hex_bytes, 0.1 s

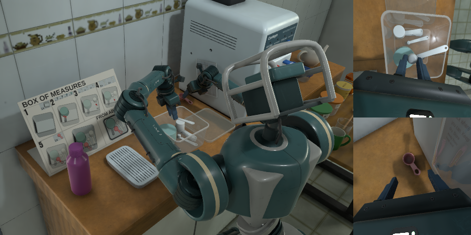R 134 875 1399, -30 83 48, 85 0 53, 80. L 37 807 1115, 26 96 6, 50 -8 -86, 25. Base. Camera 956, 4 59 80, 100 -6 0

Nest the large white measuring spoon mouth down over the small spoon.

80080080080080080046C8047E981683F7BB83ADBF800800800
